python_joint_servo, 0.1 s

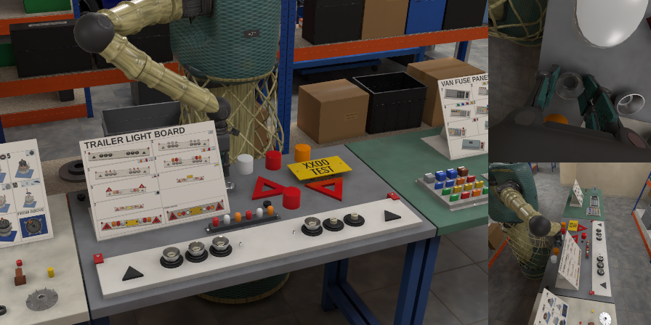R joints 97 48 37 133 -124 -53 5, 439 -214 23, 0 0 -100, 100 -1 0, 44. Torso joints 812. Base. Camera 2150 -791 1058, -81 32 -49, 36 93 1
arm.servo_j([1.693, 0.829, 0.648, 2.324, -2.157, -0.933, 0.092])
arm.gripper.move(0.044)
torso.move(0.812)
base.move(0.000, 0.000, 0.000)

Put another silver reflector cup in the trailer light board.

arm.servo_j([1.700, 0.830, 0.648, 2.330, -2.152, -0.935, 0.092])
arm.gripper.move(0.035)
